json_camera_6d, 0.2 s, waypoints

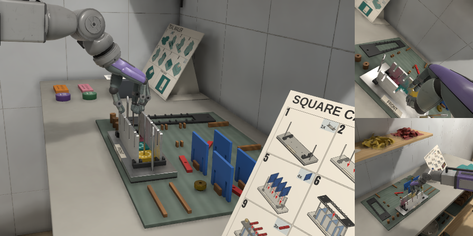R -122 -27 976, -8 94 32, 89 -8 45, 18, tips 15 31 122, 21 64 123, 4 64 123, -13 64 119, -28 66 108. Base. Camera 1229, 4 -95 -32
{"arm": {"position": [-0.122, -0.027, 0.976], "rotation": [-0.449, -0.325, 0.832, 0.890, -0.079, 0.450], "gripper": 0.018, "thumb": [0.015, 0.031, 0.122], "index": [0.021, 0.064, 0.123], "middle": [0.004, 0.064, 0.123], "ring": [-0.013, 0.064, 0.119], "little": [-0.028, 0.066, 0.108]}, "base": [0.000, 0.000, 0.000]}

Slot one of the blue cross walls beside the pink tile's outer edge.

{"arm": {"position": [-0.122, -0.038, 0.972], "rotation": [-0.450, -0.325, 0.832, 0.889, -0.078, 0.451], "gripper": 0.018, "thumb": [0.015, 0.031, 0.121], "index": [0.021, 0.064, 0.123], "middle": [0.004, 0.064, 0.123], "ring": [-0.013, 0.064, 0.119], "little": [-0.028, 0.066, 0.108]}, "base": [0.000, 0.000, 0.000]}
